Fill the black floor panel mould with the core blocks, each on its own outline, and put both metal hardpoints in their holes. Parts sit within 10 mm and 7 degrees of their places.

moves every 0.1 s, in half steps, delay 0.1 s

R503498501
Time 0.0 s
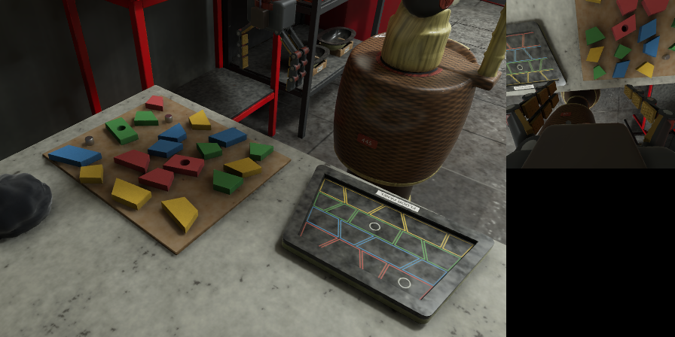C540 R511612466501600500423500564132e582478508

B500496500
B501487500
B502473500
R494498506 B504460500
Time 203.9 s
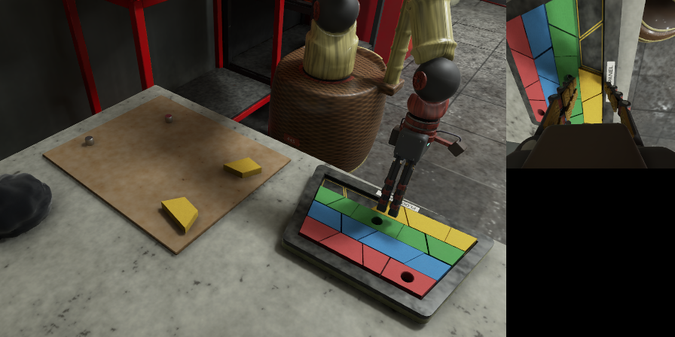C540 R580658420492599489558513580060e571517505

R402470503504506499500
R389484501504506499500
R386492500502506499500
R387494502502508499500
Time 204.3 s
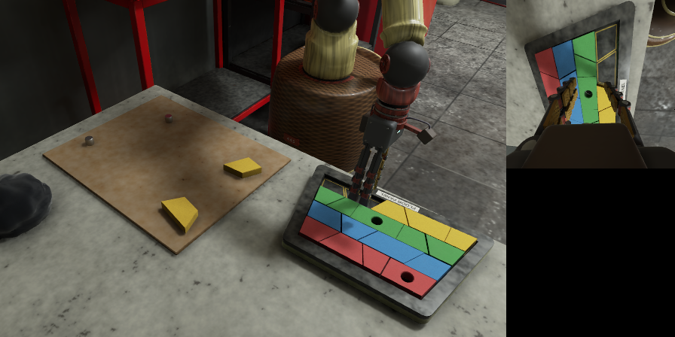C540 R560653420494599492562510578060e561515506

R387496504502508499500
R389496501502508499500
R387498502502506499500
R387496502502506499500
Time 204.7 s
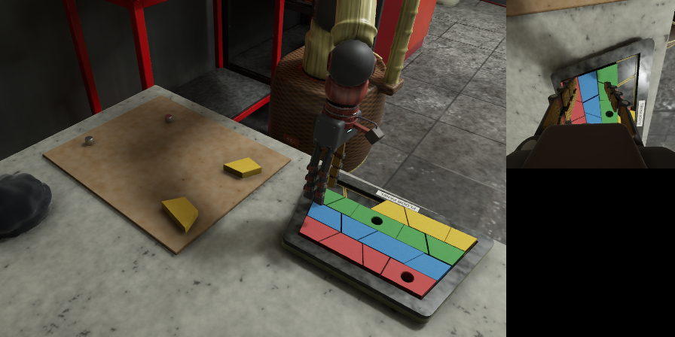C540 R536653420495600494566508575060e551516504

R387496502502506499500
R389496501503508501500
R389496501503508501500
R389496501502506499500
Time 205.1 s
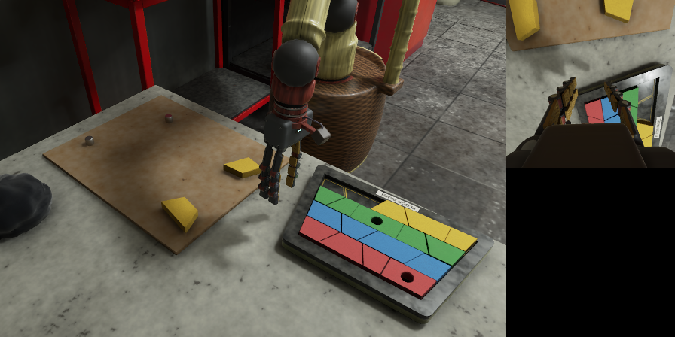C540 R513653420496600496570506572060e541519502

R387498502502506499500
R387500502502508499500
R389502501502508499500
R391510503502506499500
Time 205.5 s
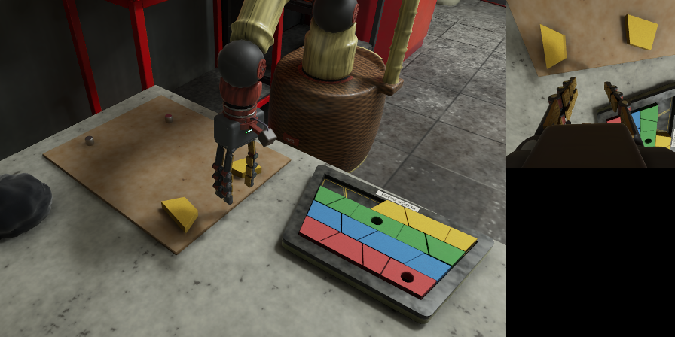C540 R489653419498600498573503568060e529524498

R396516503502506499500
R412522502502506499500
R431524502502506499500
R456520500
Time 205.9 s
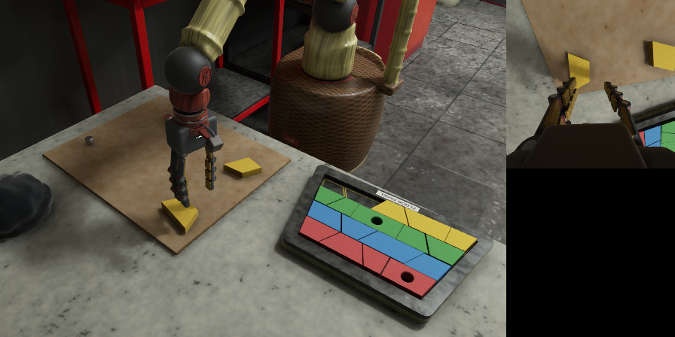C540 R469657419500600500576500565060e518532494

R475514502501504502500
R491506503
hold
hold
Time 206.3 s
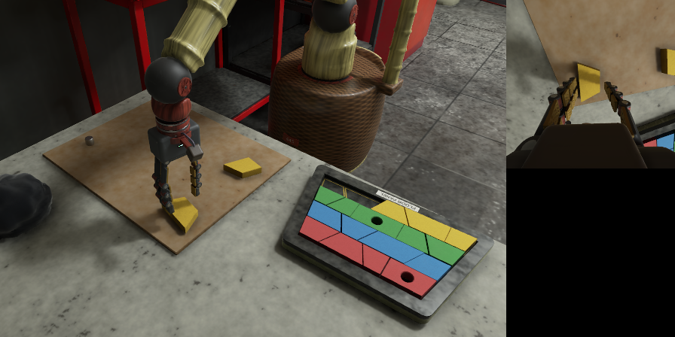C540 R464661419500600500578500563060e515535493

hold
R501506502
R501516502
R499526503
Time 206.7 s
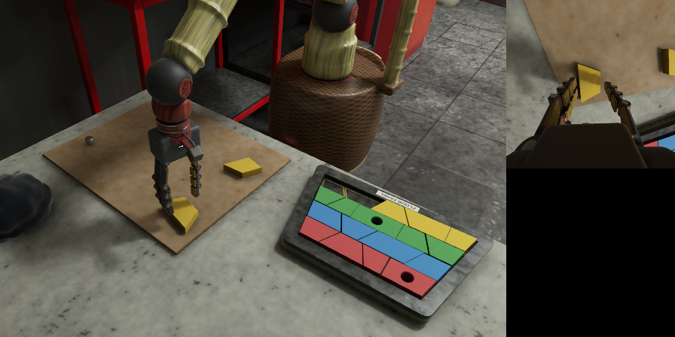C540 R465662419500600500578500563060e515536493

R498528501
R499522503
R501514502
hold
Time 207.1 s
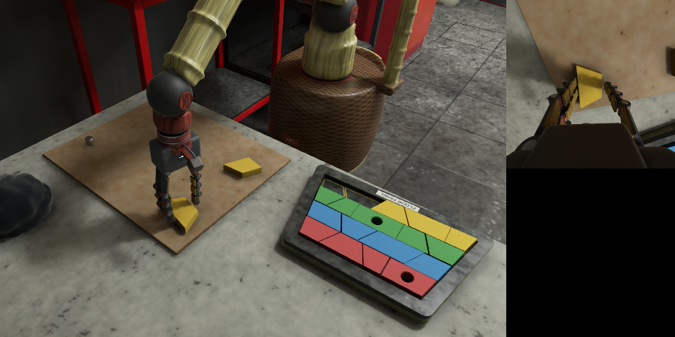C540 R464668419500600500577500563060e514538491

hold
R501496502497500499485
hold
hold
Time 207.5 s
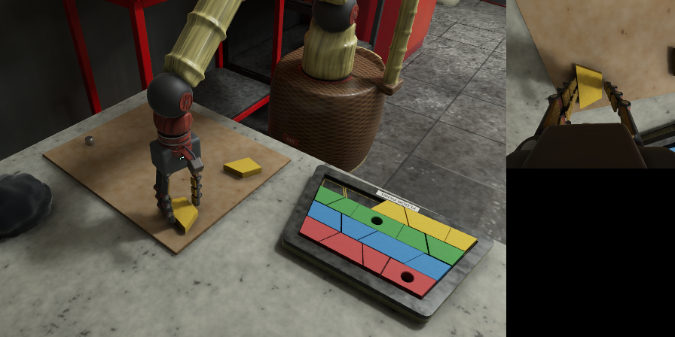C540 R464668419500600499577500563060e514538491

hold
hold
hold
hold
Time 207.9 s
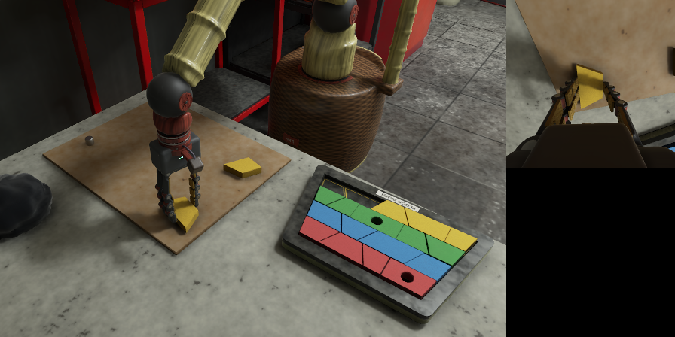C540 R464668419500600499577500563051e514538491

hold
R499496504500500500492
hold
hold
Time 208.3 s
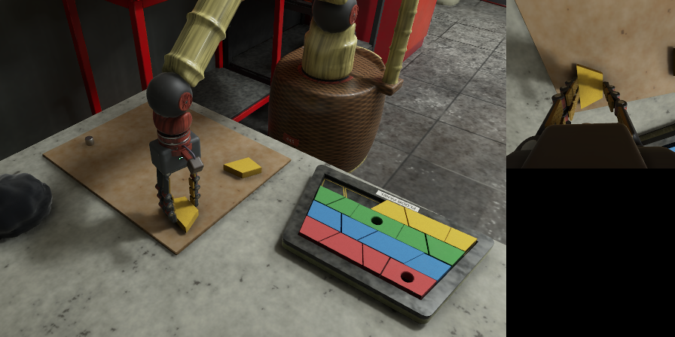C540 R464668419500600500577500563051e514538491

hold
R501492502
R501488502
R501482502
R501478502
R501472502
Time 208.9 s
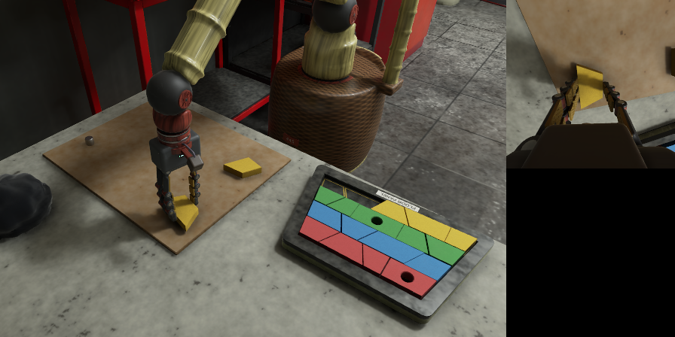C540 R464666419500600500577500563050e514537492

R501468504500500500504
R503462503
R509460503500492500500
R518460504500480500500
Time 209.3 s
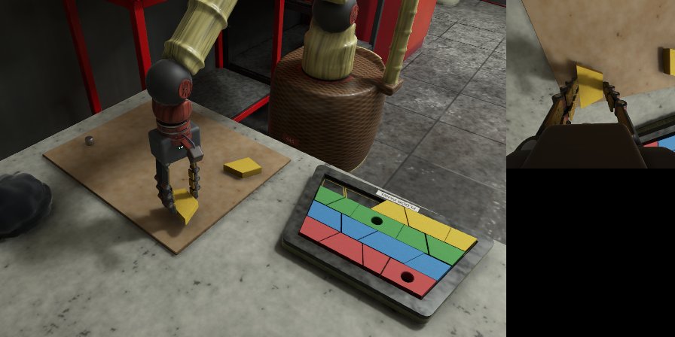C540 R465660419500600499577501563051e516533494

R530466507502470499500
R536470507502464499500
R540476508500462500500
R544480506500460500500
